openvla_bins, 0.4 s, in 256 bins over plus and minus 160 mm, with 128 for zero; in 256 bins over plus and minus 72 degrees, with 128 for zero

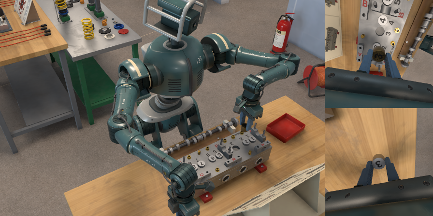R 65 353 1055, 2 77 64, 50 55 -67, 29. L 346 70 1367, 2 77 64, -50 -55 67, 29. Base. Camera 1162, -2 -77 -64

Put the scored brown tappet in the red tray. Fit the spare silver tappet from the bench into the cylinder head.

158 91 162 128 128 128 0 179 103 156 128 128 128 0 128 128 128
